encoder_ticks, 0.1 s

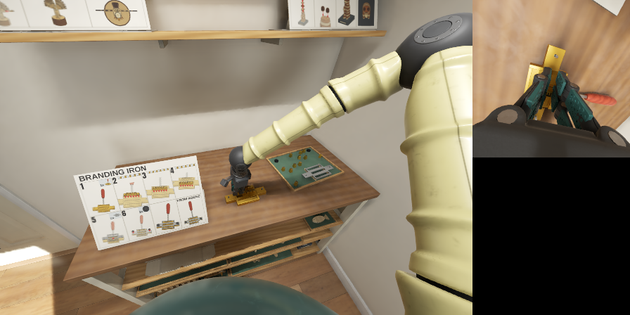R joints 125 15 45 121 -85 -43 -17, 606 35 74, 17 6 -98, 91 36 18, 12. Torso joints 655. Base. Camera 135 6 663, 77 6 -64, 7 -100 0
3470,2218,2566,3427,1079,1558,1856,12,655,0,0,2048

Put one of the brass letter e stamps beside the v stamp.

3463,2216,2562,3424,1075,1564,1858,0,655,0,0,2048
